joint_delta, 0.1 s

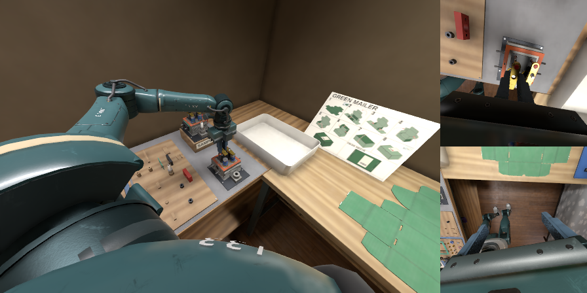R joints -13 131 40 98 -46 102 -147, 367 -310 493, 0 0 -100, 0 -100 0, 110. L joints 87 61 -99 96 -93 79 110, 471 334 144, 0 0 -100, 96 -27 0, 15. Torso joints 478. Base. Head 38 42. Camera 95 51 583, 58 46 -67, 62 -79 0

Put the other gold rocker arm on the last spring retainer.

L490498497497494489499495 B500500500 E499500
